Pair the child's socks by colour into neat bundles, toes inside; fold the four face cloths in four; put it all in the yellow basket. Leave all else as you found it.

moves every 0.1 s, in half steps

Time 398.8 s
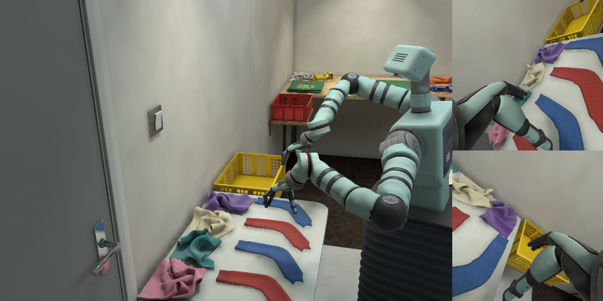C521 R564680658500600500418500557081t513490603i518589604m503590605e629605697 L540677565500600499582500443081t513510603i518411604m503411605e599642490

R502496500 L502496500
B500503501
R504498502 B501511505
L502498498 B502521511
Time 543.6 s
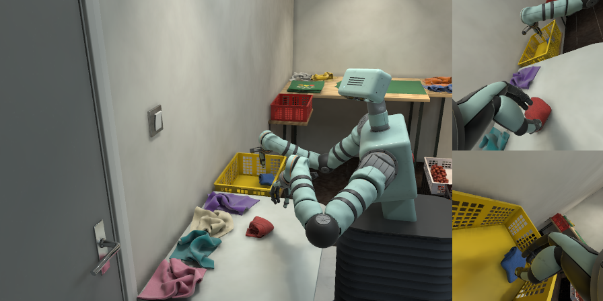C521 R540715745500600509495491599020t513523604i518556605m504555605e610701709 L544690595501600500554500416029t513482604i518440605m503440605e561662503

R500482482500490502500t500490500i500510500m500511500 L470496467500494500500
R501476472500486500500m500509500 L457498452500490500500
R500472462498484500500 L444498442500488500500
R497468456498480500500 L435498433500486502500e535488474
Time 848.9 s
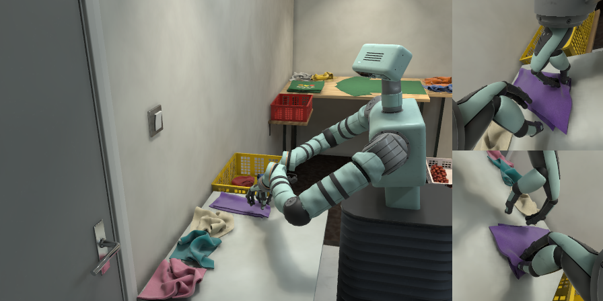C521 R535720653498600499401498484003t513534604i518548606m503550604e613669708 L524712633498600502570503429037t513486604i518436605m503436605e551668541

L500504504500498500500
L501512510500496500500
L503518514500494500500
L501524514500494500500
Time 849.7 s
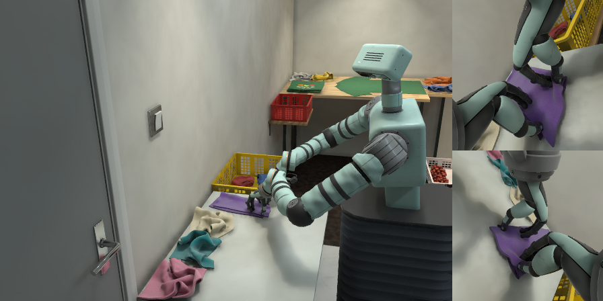C521 R535719653498600499401497484003t513534604i518548606m503550604e613669708 L525721637498600502574503433037t512486604i518436605m503437605e554672547

L502510500
Lm500499500
Lt501499500
Lt501499501
Lt501497501i500503500m500501501
Lt501495500i500505500m500504501
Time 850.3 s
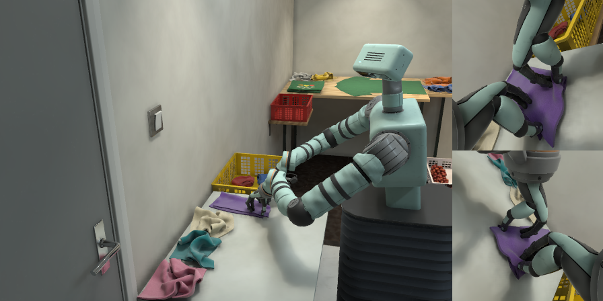C521 R535720653498600499401498484003t513534604i518548606m503550604e613669708 L525721637498600502574503433037t512486605i518436605m503437605e554672548

hold
Lt501494500i500505500m500505500
Li500505500m500505500
Li500505500m500505500
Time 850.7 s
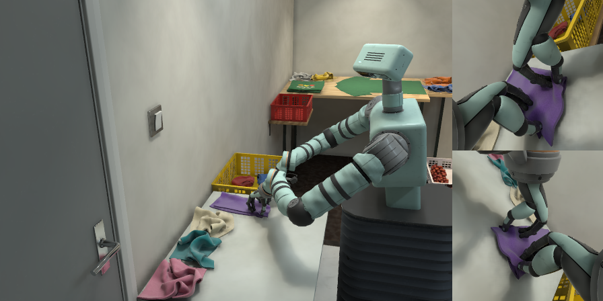C521 R535719653498600499401497484003t513534604i518548606m503550604e613669708 L525721638498600502574503433029t512484605i518441605m503442605e554672548

Lt501494500i500505500m500505500
Lt501494500i500505500m500505500
Lt501494500i500506500m500505500
Lt501496500i500506500
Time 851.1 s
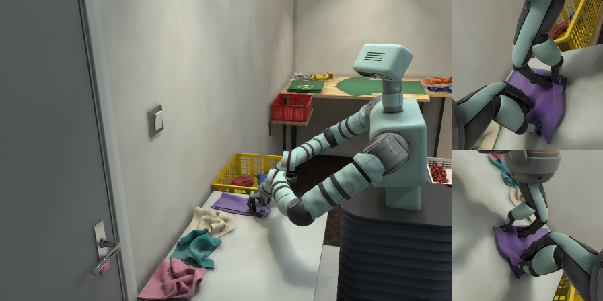C521 R535719653498600499401497484003t513534604i518548606m503550604e613669708 L525721638498600502574503433022t512481605i518447606m503448605e554672548

Lt501498499i500506499m500504500
Li500507499m500504500
Li500506500m500504501
Li500505500m500504501
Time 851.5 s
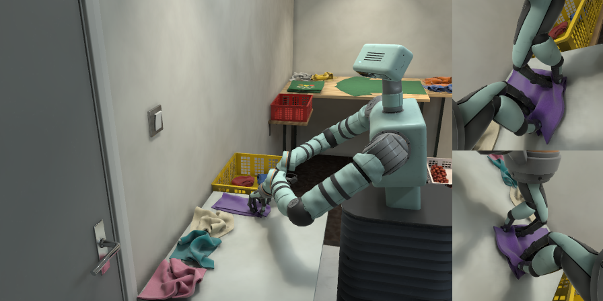C521 R535719653498600499401497484003t513534604i518548606m503550604e613669708 L525721638498600502574503433016t512481604i518452606m503452605e554672548

Lt501499500i500506499m500504500
Li500507499m500505500
Li500506499m500505500
Li500506498m500505500
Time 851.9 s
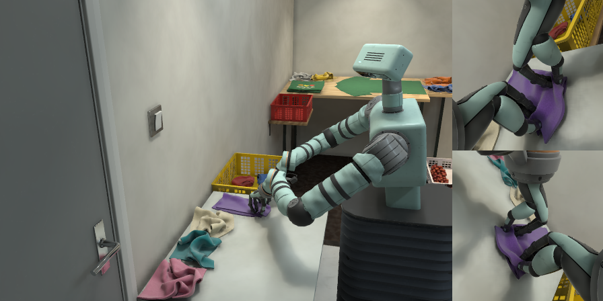C521 R535719653498600499401497484003t513534604i518548606m503550604e613669708 L524721638498600502574503433012t512482604i518458606m503457605e554672548

Lt501494499i499503499m500501499
Lt501485497i498507497m501503498
Lt502478495i498511495m501505497
Lt502477494i499513494m501506497
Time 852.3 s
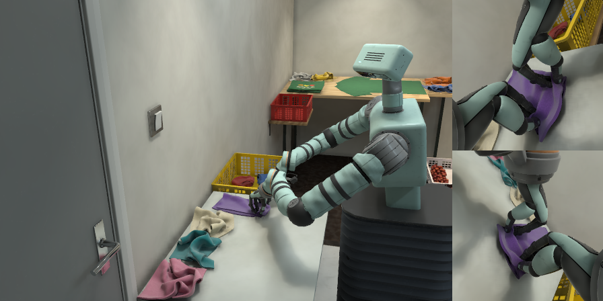C521 R535719653498600499401497484003t513534604i518548606m503550604e613669708 L525721638498600502574503433005t512477604i517460605m504459604e554672548

Lm500507497
Lt502480494
Lt503479493i500514493m500507497
Lm501507497
Lm501507497
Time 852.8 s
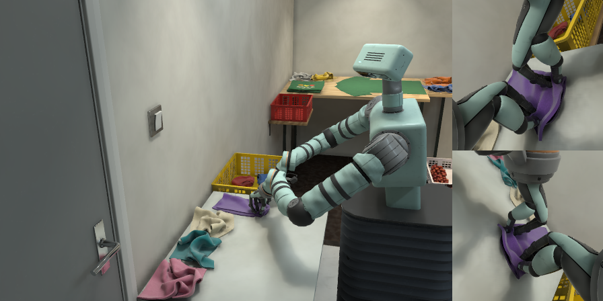C521 R535719653498600499401497484003t513534604i518548606m503550604e613669708 L525721638498600502574503433004t512477604i517461604m503460605e554672548

Lt503478493m501507497
hold
Lm502507497
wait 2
Li498514493
hold
Li498514493
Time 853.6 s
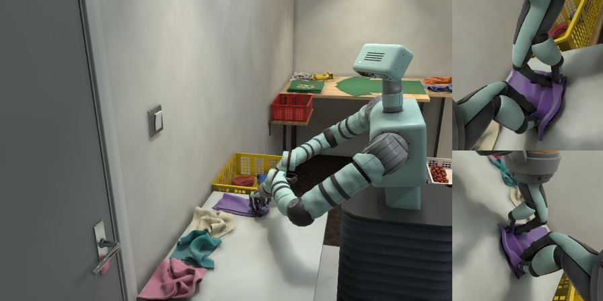C521 R535719653498600499401497484003t513534604i518548606m503550604e613669708 L525721638498600502574503433003t513477604i518461604m503461605e554672548

Lt502477492m501508496
hold
hold
hold
hold
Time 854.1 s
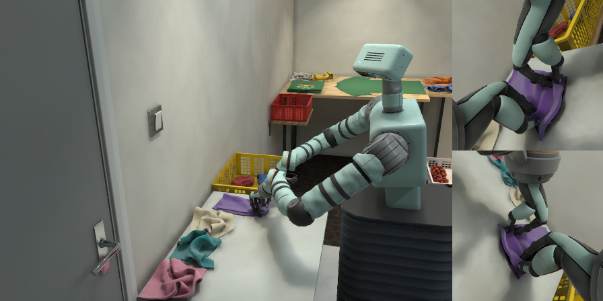C521 R535719653498600499401497484003t513534604i518548606m503550604e613669708 L524721638498600502574503433003t513477604i518461604m506461605e554672548

R500490500 L504500498m498508496
R498482500 L502492498
R496476500 L500480498
R496470500 L500470498
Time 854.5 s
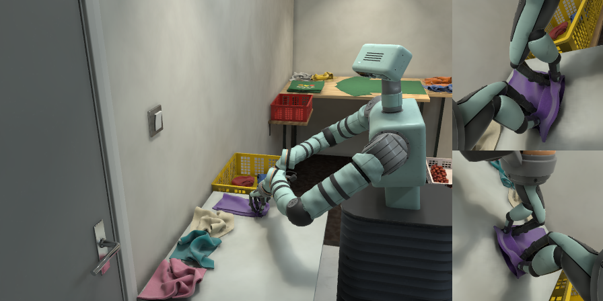C521 R535717653498600499401498484003t513534604i518548606m503550604e613668709 L524719638498600502574502433002t513476604i518461604m503462605e554672547

R496462500 L500462498
R496460502 L500458498
R496464502 L500462496e486478499
R496466502 L500466498e488480501
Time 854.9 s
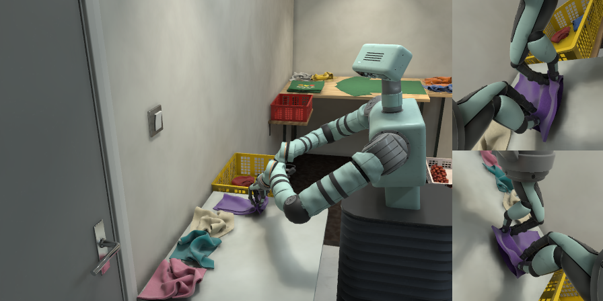C521 R533709654498600499401497484003t513534604i518548606m503550604e611664710 L524711637498600502574503433002t513476604i518461604m503462605e551668547

R496472502 L500472498
R498480500 L500478498
L500486498
R500494500
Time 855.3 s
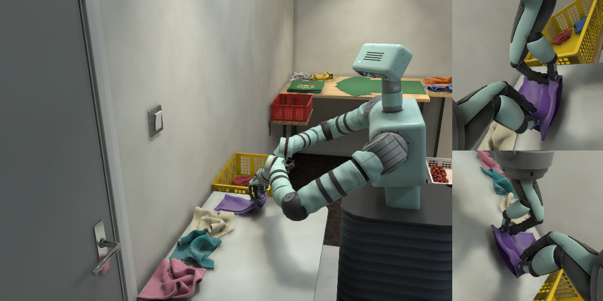C521 R533705654498600499401498484003t513534604i518548606m503550604e610662711 L524707637498600502574503433002t513476604i518461604m503462605e550667547

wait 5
L502498498
hold
hold
R500486500 L500488498
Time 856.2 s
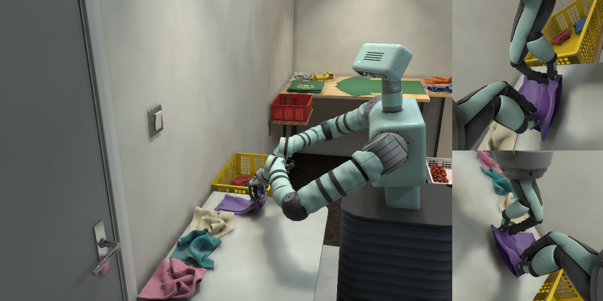C521 R532705654498600499401498484003t513534604i518548606m503550604e610662711 L524707637498600502574503433002t513476604i518461604m503462605e550667547

R496474502 L498476500
R494466505 L496466502
R492458505500500502500 L496460504500502500500
R489450507 L493452507500502502500
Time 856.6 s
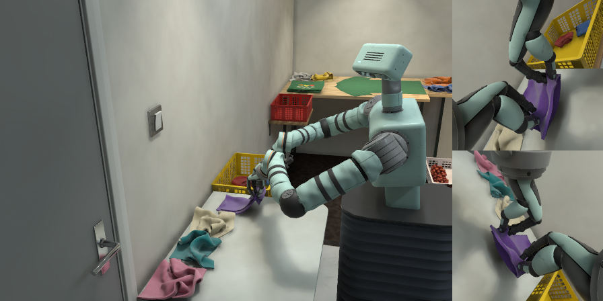C521 R531698655497600499401497484003t513534604i518548606m503550604e608658712 L522701638498600502574503432002t513476604i518461604m503462605e549664548

R487446509500498502500 L493448509
R485444510 L491446509502502502500
R485444512 L491446509
R485444512500500502500 L489446509
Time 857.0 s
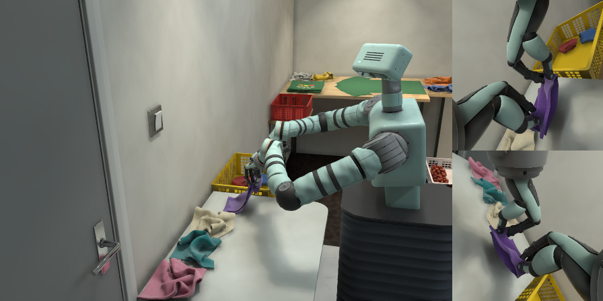C521 R527686658496600499401496484003t513534604i518548606m503550604e605652714 L520689640497600503573504432002t513476604i518461604m503462605e546658550

R485444512500498502500 L489448511
R485446512500498502500 L489448511500502502500
R483446512500500502500 L487448509502502502500
R483446514500500502500 L487446509502500502500
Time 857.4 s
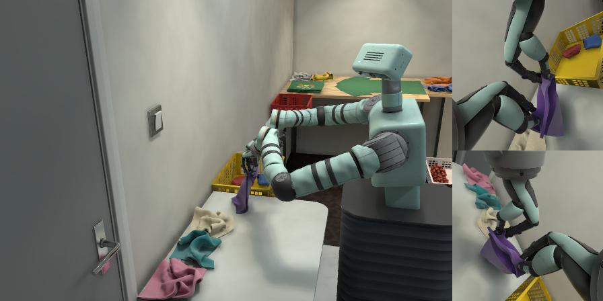C521 R523675661495600499402494483003t513534604i518548606m503550604e603645715 L517678643496600504572505431002t513476604i518461604m503462605e543652553

R483446514500500502500 L485446512502500502500
R484446516 L485448514502502502500
R484448516500500502500 L485448514
R484452516500500504500 L485452514500502504500
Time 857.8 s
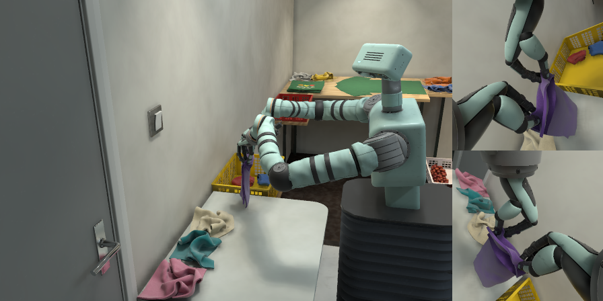C521 R519663664494600498402493483003t513534604i518548606m503550604e601638715 L513667647495600505572507431002t513476604i518461604m503462605e541645558

R485458514 L487458511
R489466511 L489466507502500502500
R491472509500500502500 L492474505
R496484504 L498484502
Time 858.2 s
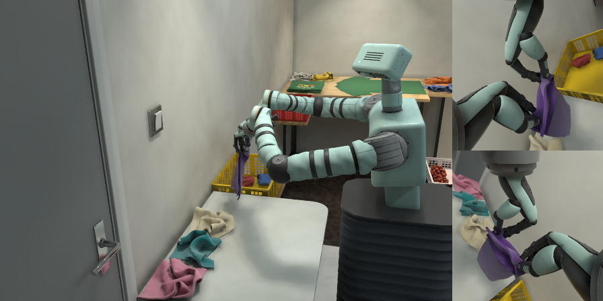C521 R516656667492600498402492483003t513534604i518548606m503550604e600634715 L510660649494600506571508430002t513476604i518461605m503462605e541640561

hold
R502496498
L502498496
hold
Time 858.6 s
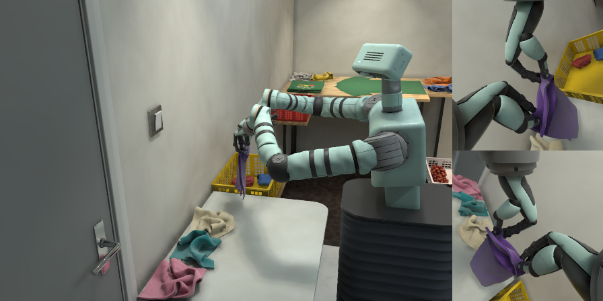C521 R516656667492600498402492483003t513534604i518548606m503550604e599634715 L510659650494600506571508431002t513476604i518461605m503462605e541640561

hold
hold
hold
hold
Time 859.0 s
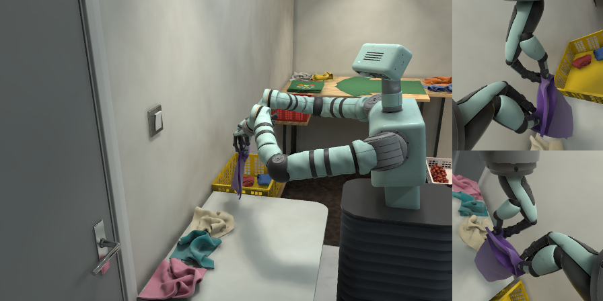C521 R516656667492600498402492483003t513534604i518548606m503550604e599634715 L510659650494600506571508431002t513476604i518461605m503462605e541640561

hold
hold
hold
hold
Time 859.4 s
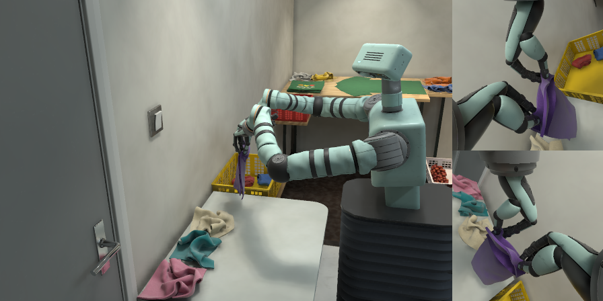C521 R516656667492600498402492483003t513534604i518548606m503550604e599634715 L510659650494600506571508431002t513476604i518461605m503462605e541640561

hold
hold
hold
hold
